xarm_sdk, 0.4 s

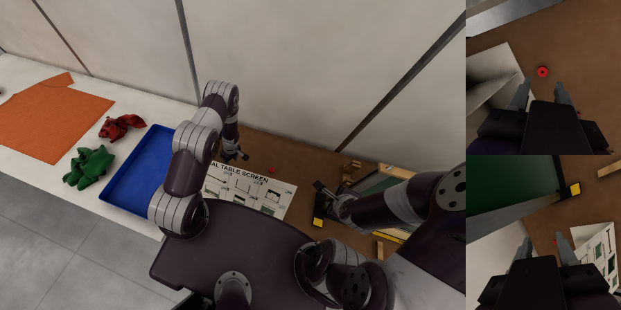R 307 -239 1067, 52 -11 -85, -83 16 -53, 50. L 426 197 836, -1 0 -100, 89 -45 -1, 50. Base. Camera 5 24 1686, 47 18 -86, 35 -93 0
right.set_servo_cartesian([306.7, -239.4, 1066.6, -147.9, -0.4, -101.3])
right.set_gripper_position(448)
left.set_servo_cartesian([426.3, 197.1, 835.6, -179.3, 0.1, 63.3])
left.set_gripper_position(448)
base.move(0.0, 0.0, 0.0)

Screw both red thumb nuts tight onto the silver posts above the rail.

right.set_servo_cartesian([306.7, -239.5, 1066.5, -147.9, -0.4, -101.3])
left.set_servo_cartesian([426.3, 197.3, 793.0, -179.8, 0.2, 62.0])
